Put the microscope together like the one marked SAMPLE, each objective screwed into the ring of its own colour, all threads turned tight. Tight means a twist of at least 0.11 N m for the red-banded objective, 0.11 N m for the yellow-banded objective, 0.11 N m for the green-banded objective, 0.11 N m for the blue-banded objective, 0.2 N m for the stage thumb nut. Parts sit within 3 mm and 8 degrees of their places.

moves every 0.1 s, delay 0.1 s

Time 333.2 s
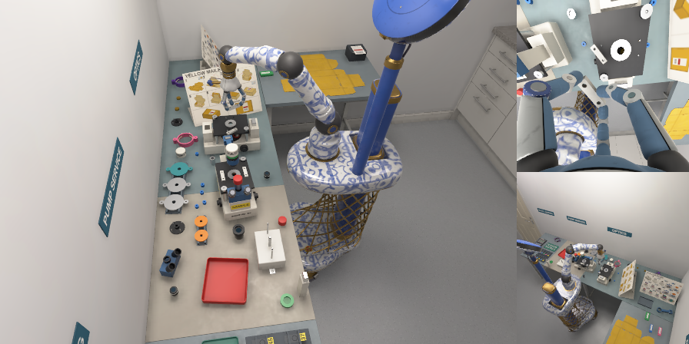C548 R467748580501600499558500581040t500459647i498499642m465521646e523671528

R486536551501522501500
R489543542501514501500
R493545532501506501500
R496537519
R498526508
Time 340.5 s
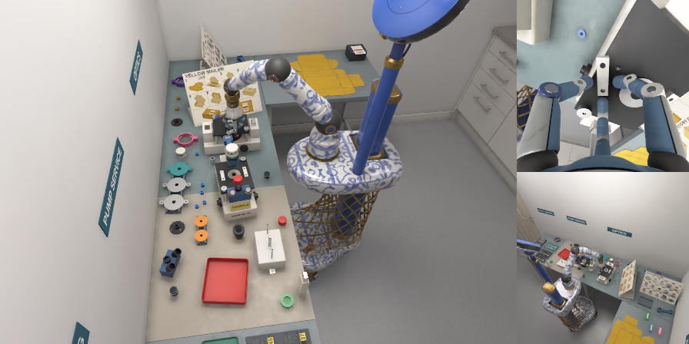C548 R470785574499600500486500599034t500475647i522513647m478513647e519674530

Rt500503500i497498500m503499500
Rt500505500i495497500m504498500
Rt500505500m504498500
Rt500505500i495497500m504497500
Rt500505500i495497500m504497500
Rt500505500i495497500m504497500
Rt500505500i495497500m505498500
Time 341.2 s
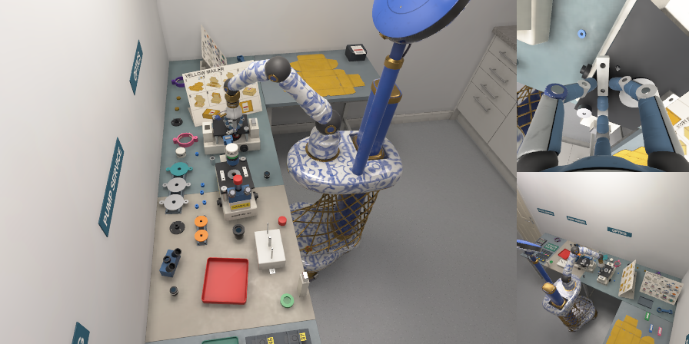C548 R470785574499600500486500599021t500482647i516509647m483510647e519674530

Rt500502499i496498498m504498498
Rt500505497i492495495m508496495
Rt500506496i491494494m509495494
Rm508495496
Ri493495496
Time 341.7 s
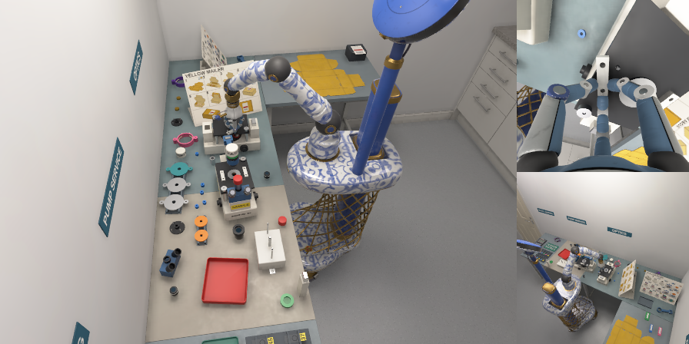C548 R470785574499600500486500599017t500484646i513508646m485509646e519674530

hold
hold
R500494500501502500500
R500489500501506500500
R500489500500519500500e501499490
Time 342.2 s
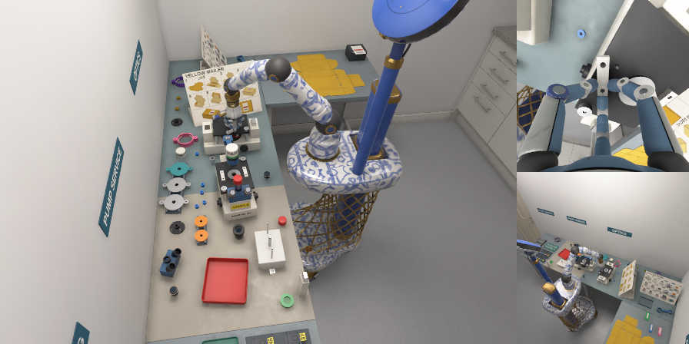C548 R470783574499600501490499599016t500484646i513508646m485508646e520673529

R500494500500531501500
R500497500500532501500
R501498500500527501500
R500498500500516500500
R500499500i494494496m506497497
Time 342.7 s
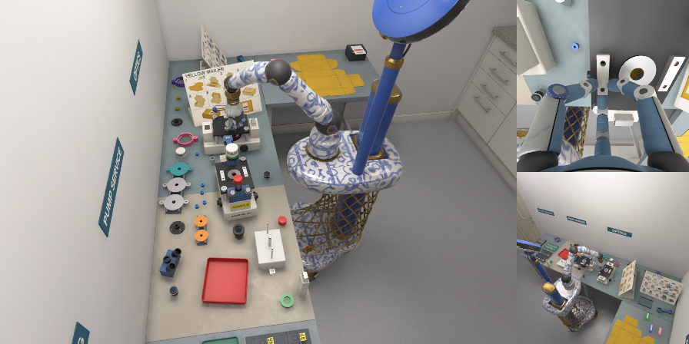C548 R470781574499600501537500593016t500484646i513508646m486507646e519674524

hold
hold
R501502501501499501500
R502505502
R502506502
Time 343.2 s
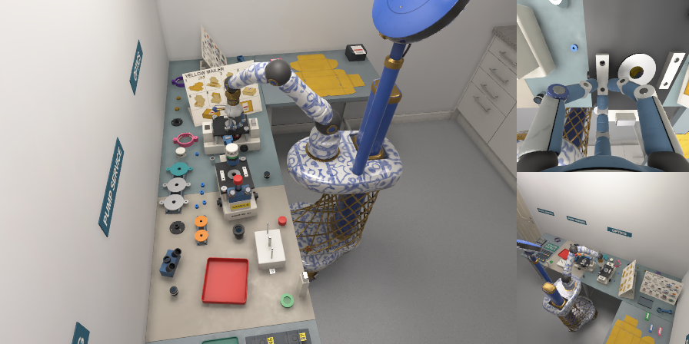C548 R470781574498600502537499593016t500484646i514508646m486507646e519674524

R500507501
R500509500i493493496m505497498
R500509500
hold
R500502500
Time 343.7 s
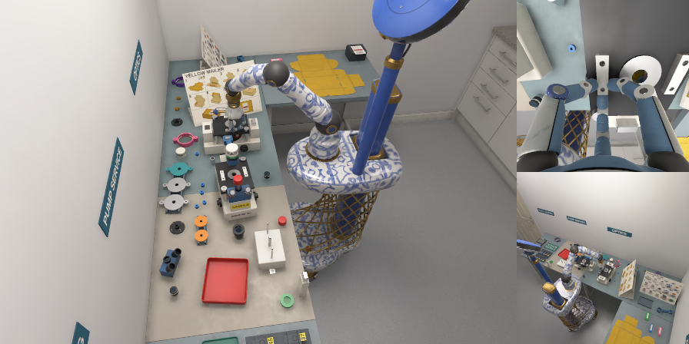C548 R470785574498600502537499593016t500484646i514508646m486508646e518676525

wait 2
Rt500503499i497497498m502499499
Rt500499500i499500500m500499500
Ri501500500m499500500
Rt500498500i502501500m498501500
Rt500498500m497502500
Rt500496500i503501500m497502500
Rt500493501i507503501m494504501
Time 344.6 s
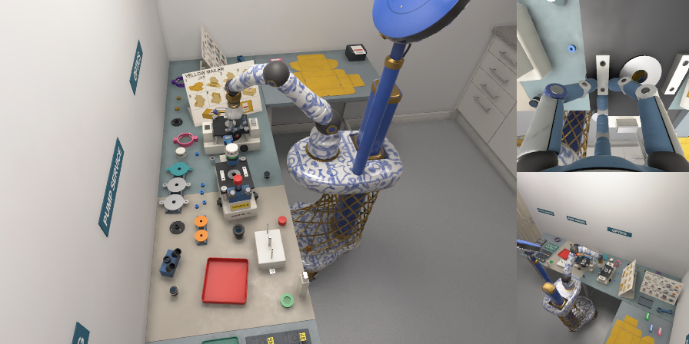C548 R470785574498600502537499593019t500482645i515509646m485508645e518676525

Rt500492502i508504501m493504502
Rt500491502i508505501m493505502
Rt500492502i506504501m493504502
Ri506504501m494504502
Rt500497502i504503502m496503502
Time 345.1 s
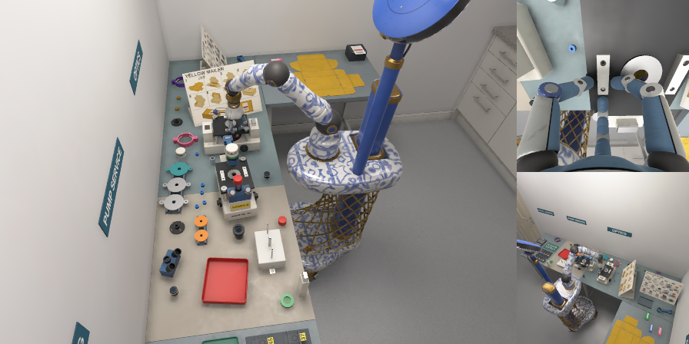C548 R470785574498600502537499593031t500475646i520511645m480512646e518676525

R500502501t500501500i499500500m502499500
Rt500505498i494497498m507496497
Rt500506498i493497497m508495497
R500494500t500503499i496498498m504498498
R501479499t500492502i507504502m492504502
R500463495500498500500t500482502i518510503m482510503
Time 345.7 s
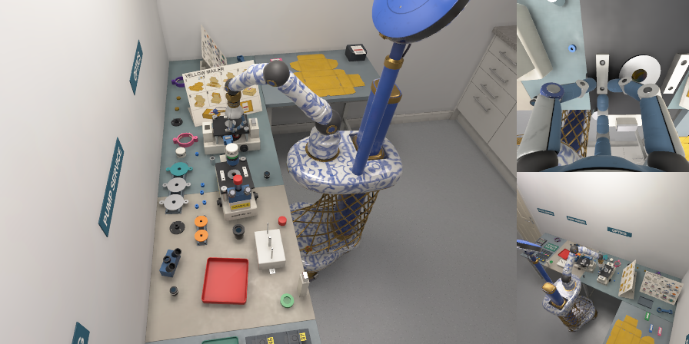C548 R470782574498600502537499593022t500478645i515509644m485509644e519674524

R499451490500495500500t500481502i520512503m480512503
R499446482500492500500
R499447473500489500500
R496451465500486499500
R495456458500484499500
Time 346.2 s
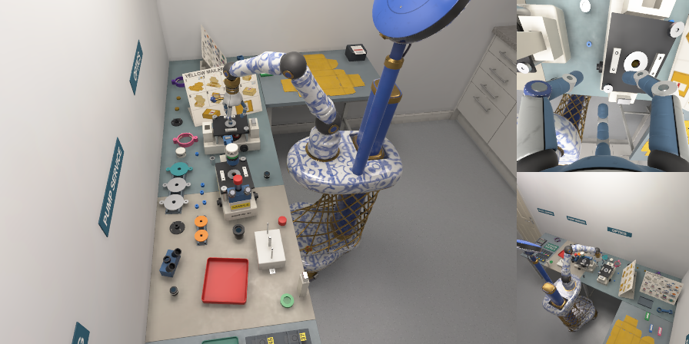C548 R470754562497600502521499598065t500459647i535520647m465520647e535663520

R494464452500482499500i501500500
R494469448500480499500
R493474445500479499500
R493478443500478499500
R494482443500479499500
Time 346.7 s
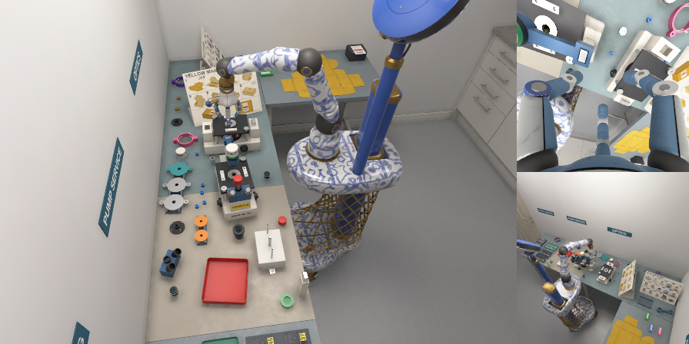C548 R467738534497600502483498599066t500459647i535520647m465521647e546659516

R493485442499479499500
R493487441499479499500e497505483
R492489441499479499500
R492493440499480499500
R493496440499481500500
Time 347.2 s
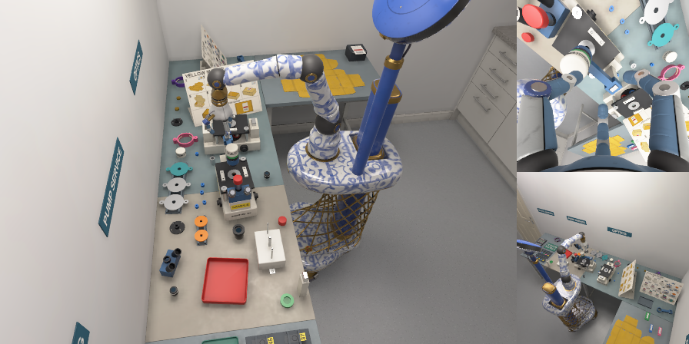C548 R463731505498600501450498586066t500459647i536520647m465521647e545661509

R493501440499483500500
R493507441500485500500
R492517446500487500500
R494528454499490500500
R496532467499494500500
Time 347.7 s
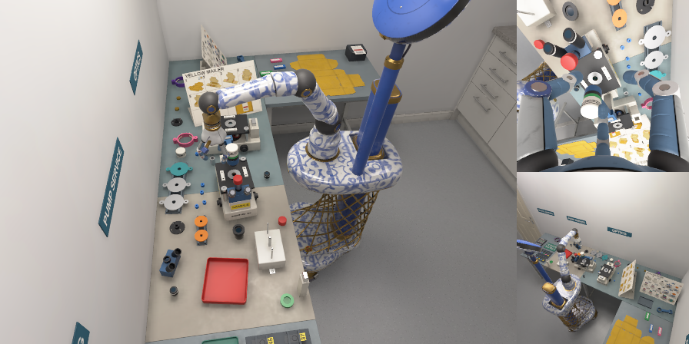C548 R459738471499600501426499567066t500459647i536520647m465521647e537670495

R497528483
R499522494
R500515499
R500509500
R500503500
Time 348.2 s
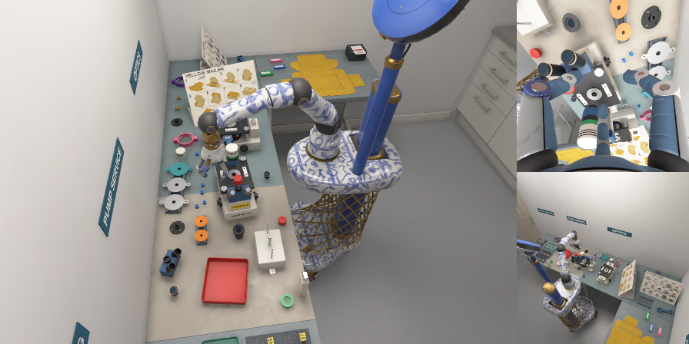C548 R458749466499600501425499566066t500459647i536520647m465521647e535673492

hold
hold
hold
hold
B500505500
B500514500
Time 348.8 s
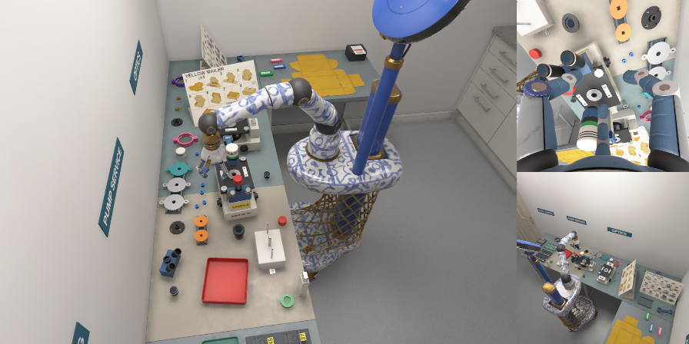C548 R459749466499600500425499566066t500459647i536520647m465521647e535673491

B499523500
B499531501
B498537501
B498542500
B498544500
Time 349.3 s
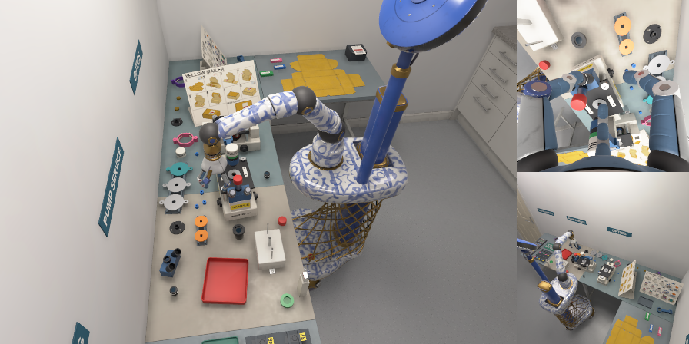C548 R462749448499600500425499566066t500459647i536520647m465521647e538673474

B499544501
B499542501
B499538500
B499530500
B499522501
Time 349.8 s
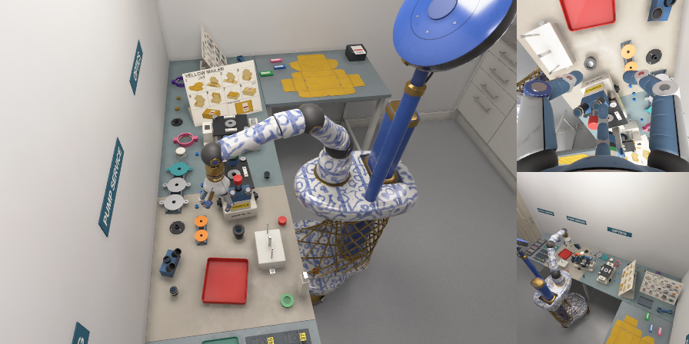C548 R465749427499600501425499566066t500459647i536520647m465521647e542673453

B499513500
R500500501 B501506497
B506508487
B513518471
B520529453
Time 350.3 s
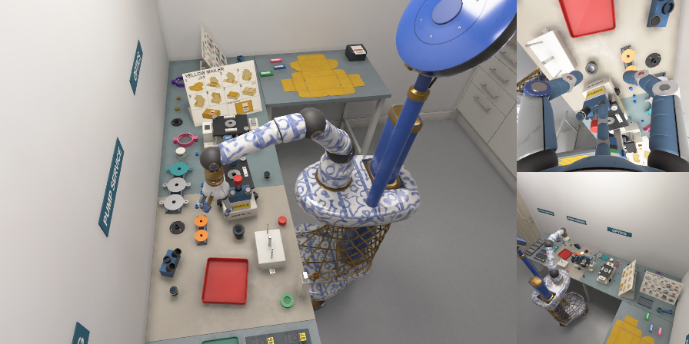C548 R463749426498600500426499568066t500459647i536520647m465521647e541673449

B526537442
B530540435
B530540434
B528538438
B523533447
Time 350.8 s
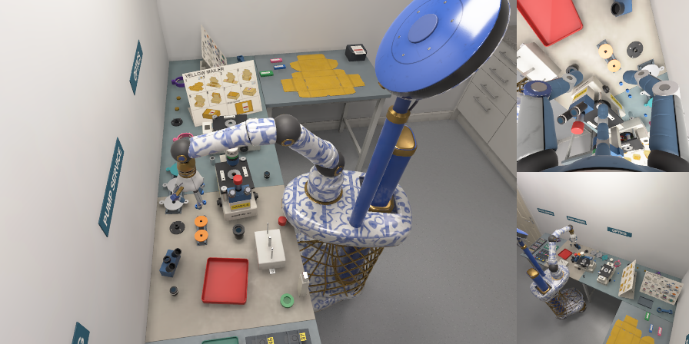C548 R439749436499600501444499583066t500459647i536520647m465521647e522673442

B517524461
B510514478
hold
hold
hold
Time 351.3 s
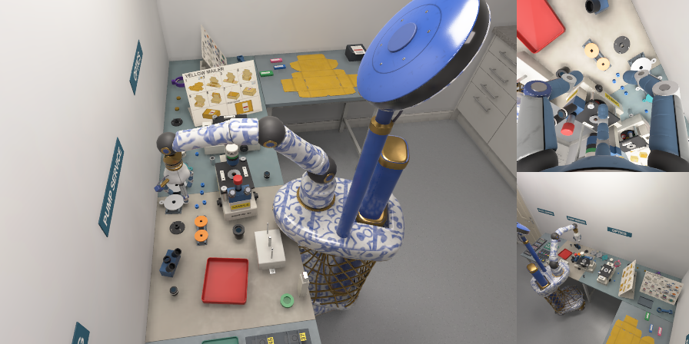C548 R429749442499600501452499588066t500459647i536520647m465521647e510673440

hold
hold
hold
R496509493500499500500
R491519484500498500500
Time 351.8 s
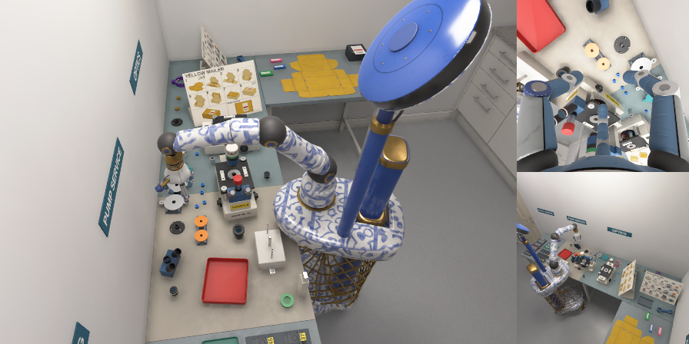C548 R429750441499600501451499587066t500459647i536520647m465521647e509674439

R486529475500495500500
R484537469500491500500
R482541466500487500500
R481543465499485500500
R482544466499485501500
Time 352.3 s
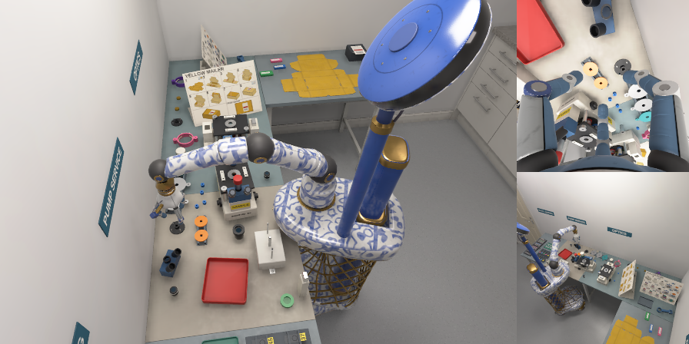C548 R421768426500600501438499579066t500459647i536520647m465521647e501684434

R483544467499487501500
R485541471499489501500
R487537477499492501500
R492528486
R496519494
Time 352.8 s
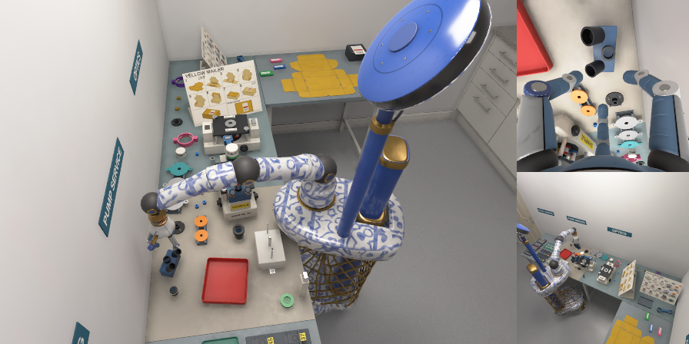C548 R413791411500600500424499565066t500459647i536520647m465521647e489706428

R499509498
hold
hold
hold
R500511500
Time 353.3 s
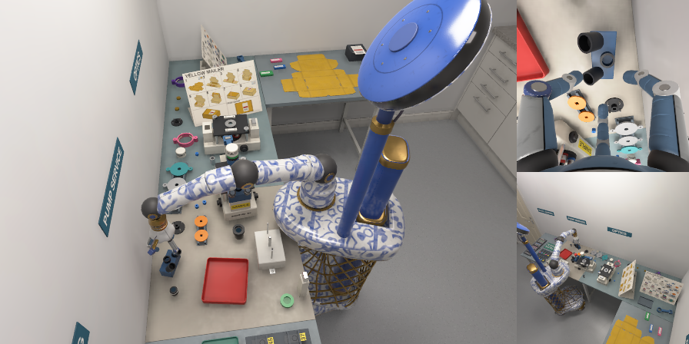C548 R412793410499600500424499565066t500459647i536520647m465521647e489708428

R499522500499499500500
R499528500
R499528501500500500500
R500527501
R500524500
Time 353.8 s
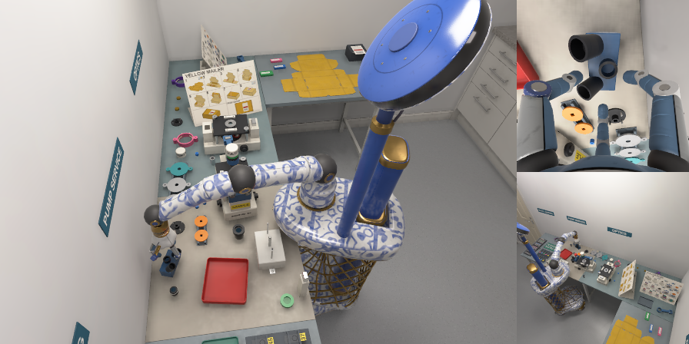C548 R412807410499600500424500564066t500459647i536520647m465521647e486715427

R501519500
R500513500
R500507500
R500502500
hold
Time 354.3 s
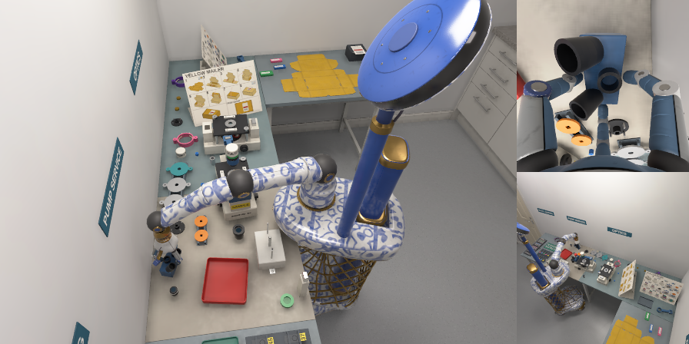C548 R412814410499600499424500565066t500459647i536520647m465521647e485719427

Rt500506500i496498500m504497500
hold
Rt500506500i496497500m505497500
Rt500506500i496497500m505497500
Rt500501500i495497500m505497500
Ri499500500m505497500
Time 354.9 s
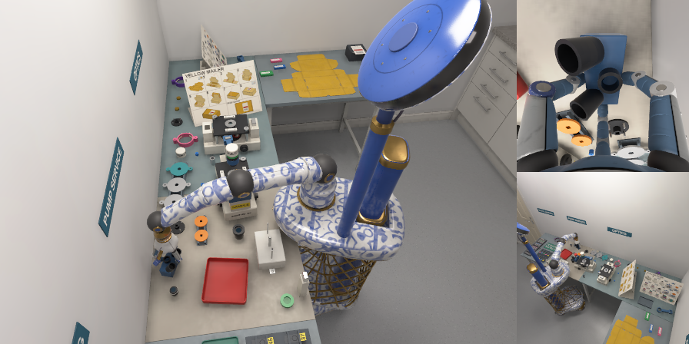C548 R412814410499600499424500564055t500465647i532518647m470517647e485719427

Rm505497500
Rt500503499i498499499m501499499
Rt500516495i482489493m516491493
Rt500529488i467480483m530483482
Rt500536482i459475473m539478472
Rm537479474
